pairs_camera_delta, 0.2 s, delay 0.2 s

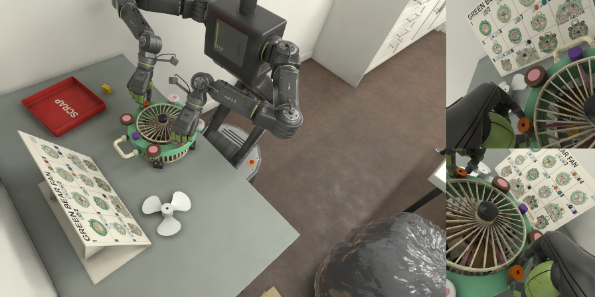R -301 -178 1138, -11 59 80, -33 73 -59, 11, tips 17 29 124, 15 66 125, 7 44 68, -10 41 60, -22 40 55. L -151 -32 1044, -13 60 79, 45 -67 58, 11, tips 14 -29 124, 15 -66 126, 6 -44 67, -10 -41 60, -22 -40 54. Base. Camera 962, 12 -60 -79

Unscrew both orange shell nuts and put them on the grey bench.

R: position x=+2 y=+1 z=-2 rotation rx=-4.8 ry=+24.4 rz=+33.5 grip=-5 thumb thumb_x=-2 thumb_y=+4 thumb_z=+0 index index_x=+0 index_y=-1 index_z=+1 middle middle_x=+0 middle_y=+0 middle_z=+6 ring ring_x=+0 ring_y=-1 ring_z=+6 little little_x=+1 little_y=-1 little_z=+4 | L: position x=+2 y=+1 z=+0 rotation rx=-5.0 ry=+25.1 rz=+32.9 grip=-6 thumb thumb_x=+1 thumb_y=-4 thumb_z=+0 index index_x=+0 index_y=+5 index_z=+0 middle middle_x=+0 middle_y=+0 middle_z=+7 ring ring_x=+0 ring_y=+0 ring_z=+6 little little_x=+1 little_y=+1 little_z=+6 | base forward=+0 left=+0 turn_left=+0.0
